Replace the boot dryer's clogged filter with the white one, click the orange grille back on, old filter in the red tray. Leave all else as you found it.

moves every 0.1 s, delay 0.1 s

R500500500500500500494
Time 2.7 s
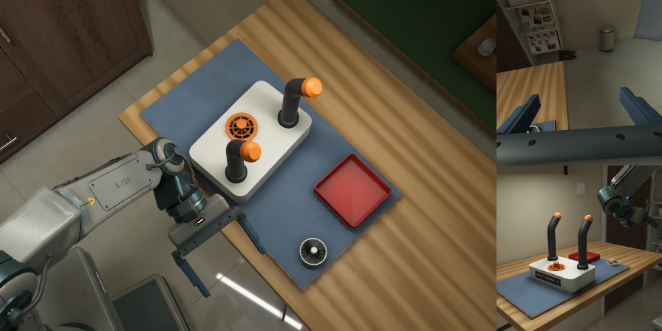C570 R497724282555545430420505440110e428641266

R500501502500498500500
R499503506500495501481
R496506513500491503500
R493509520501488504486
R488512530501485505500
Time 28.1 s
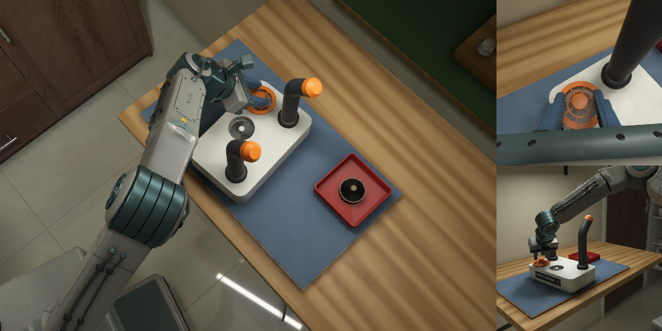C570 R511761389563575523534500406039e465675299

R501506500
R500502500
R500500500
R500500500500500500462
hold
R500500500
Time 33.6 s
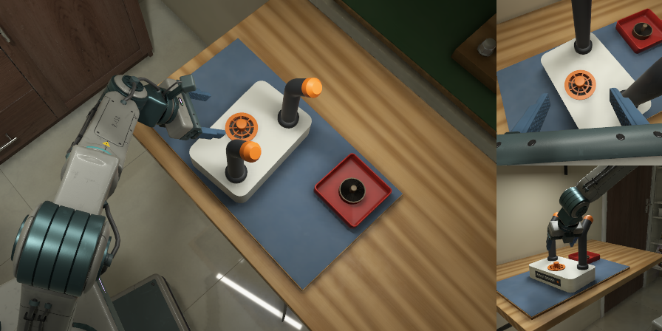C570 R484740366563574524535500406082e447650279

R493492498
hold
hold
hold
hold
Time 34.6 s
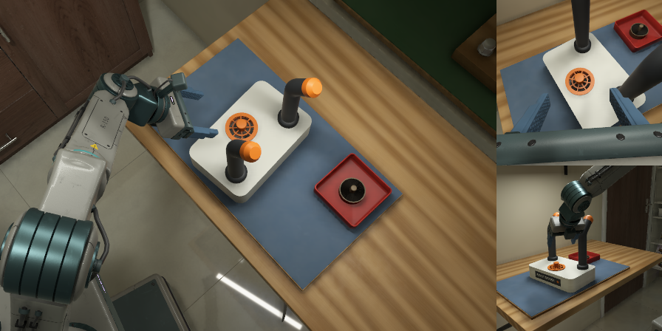C570 R482737365563574523535500406082e444648276

hold
hold
hold
hold
hold
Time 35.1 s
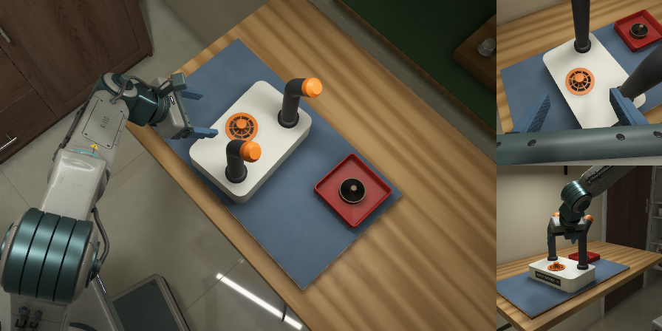C570 R482737365563574523535500406082e444648276

done
